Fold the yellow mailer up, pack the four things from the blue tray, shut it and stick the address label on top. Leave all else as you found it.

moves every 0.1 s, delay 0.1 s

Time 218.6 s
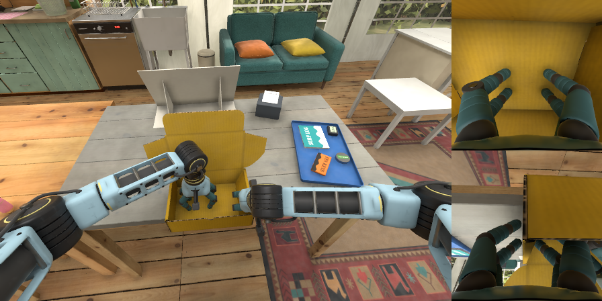C546 R518643332492585552401500485026t518486631i519528631m481520631r481485631e596583291 L478651333500600500401500489050t519533631i519467631m481467631r481534631e421588284 E494546

Rt500505500i500499500r500505500 Lt500500501
Rt500505500i500499500r500499500
Rt500507497i500487497m500487496r500511495
Rt500516491i500470489m500471487r500526486
Rt500524484i500458479m500460476r500537475
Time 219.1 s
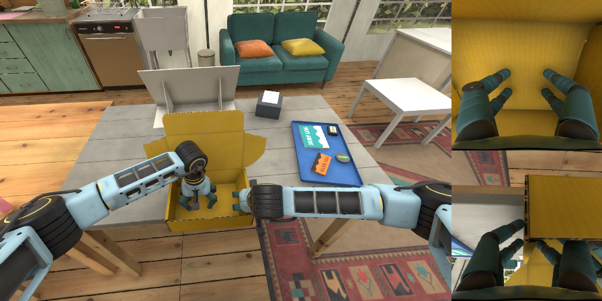C546 R518643332492585552401500485021t518490631i519527631m481519631r481488630e596583291 L478651333500600500401500489050t519533631i519467631m481467631r481534631e420588284 E494546

Rt500524484m500462476r500537474 Li500495501r500501500
Rm500464477
Rt500522486i500472485m500468479
Rt500519488i500475485r500532476
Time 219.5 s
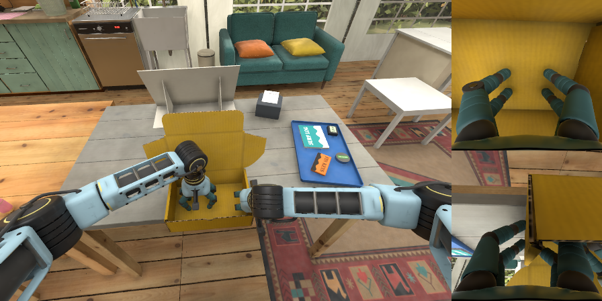C546 R518644332493585553401500485003t518494628i519513627m481511628r481492629e596583290 L478651333500600500401500489050t519534631i519468631m481467631r481534631e420588284 E494546

hold
hold
Rt500518489i500477487m500472482r500530479 L500487499t500495500i500503501m500504500r500495500
Rt500515492i500481490m500476486r500527483 L503464500i500505500m500505500
Rt500513493i500483492m500478488r500524485 L508443501501502499500t500495500r500495500
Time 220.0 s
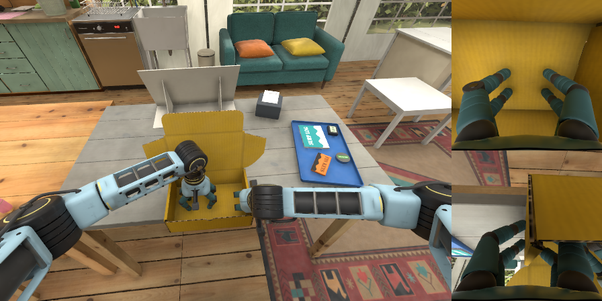C546 R518643331492585553401500485003t518494628i519513627m481511628r481492629e596583289 L478647333500600500401500489045t519530631i519469632m481469631r481531631e420587283 E494546

Rt500508496i500491496m500485493r500517491 L511436500502505498500t500494500i500506500m500505500r500495500
Rt500506497i500494498m500489495r500513493 L513449499506515495500t500494500i500506500m500505500r500495500
Rt500505498i500494498m500489495r500512494 L514466500510527491500t500494500i500506500m500505500r500495500
Ri500494498 L514481501513536488500t500494500i500506500m500505500r500495500
